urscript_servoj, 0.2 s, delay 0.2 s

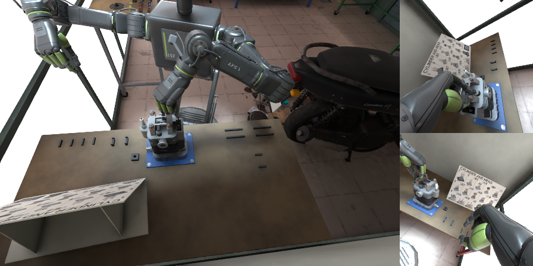R joints 118 72 -78 108 110 -84 27, 405 -269 1093, -9 23 -97, 94 35 0, 11, tips 15 28 124, 15 66 126, 7 43 74, -10 40 66, -21 39 59. L joints 94 36 -62 110 83 -87 33, 448 66 1027, 0 1 -100, -77 64 1, 0, tips 7 -40 124, 24 -57 126, 7 -45 69, -10 -41 63, -21 -40 57. Torso joints 301. Base. Camera 822 246 1498, -54 -10 -83, -24 97 3
servoj([2.0527, 1.2625, -1.3647, 1.8889, 1.9121, -1.4612, 0.4715]) # right
rq_move(225) # right
set_thumb([0.015, 0.028, 0.124]) # right
set_index([0.015, 0.066, 0.126]) # right
set_middle([0.007, 0.043, 0.074]) # right
set_ring([-0.010, 0.040, 0.066]) # right
set_little([-0.021, 0.039, 0.059]) # right
servoj([1.6329, 0.6309, -1.0738, 1.9189, 1.4420, -1.5256, 0.5753]) # left
rq_move(255) # left
set_thumb([0.007, -0.040, 0.124]) # left
set_index([0.024, -0.057, 0.126]) # left
set_middle([0.007, -0.045, 0.069]) # left
set_ring([-0.010, -0.041, 0.063]) # left
set_little([-0.021, -0.040, 0.057]) # left
set_torso([0.301])
set_base([0.000, 0.000, 0.0000])

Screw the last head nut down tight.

servoj([2.0531, 1.2632, -1.3643, 1.8898, 1.9124, -1.4618, 0.4722]) # right
rq_move(224) # right
set_index([0.015, 0.065, 0.126]) # right
set_middle([0.006, 0.043, 0.074]) # right
set_little([-0.021, 0.040, 0.059]) # right
servoj([1.6316, 0.6317, -1.0740, 1.9206, 1.4412, -1.5243, 0.5753]) # left
rq_move(241) # left
set_thumb([0.009, -0.032, 0.124]) # left
set_index([0.021, -0.063, 0.126]) # left
set_middle([0.007, -0.045, 0.068]) # left
set_base([0.000, 0.000, -0.0002])
